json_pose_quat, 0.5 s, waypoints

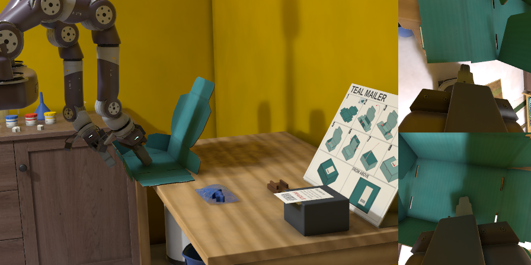R 467 -35 800, 50 20 -84, 36 -93 0, 0. L 380 179 748, 47 -45 -76, -26 -89 37, 0. Base. Camera 132 -2035 1322, 24 95 -21, 97 -25 -4
{"right": {"position": [0.467, -0.035, 0.800], "rotation": [0.052, -0.943, -0.175, -0.277], "gripper": 0.000}, "left": {"position": [0.380, 0.179, 0.748], "rotation": [0.217, 0.936, -0.075, 0.266], "gripper": 0.000}, "base": [0.000, 0.000, 0.000]}

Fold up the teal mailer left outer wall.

{"right": {"position": [0.467, -0.035, 0.791], "rotation": [0.052, -0.945, -0.175, -0.273]}, "left": {"position": [0.398, 0.178, 0.746], "rotation": [0.215, 0.937, -0.075, 0.264]}}
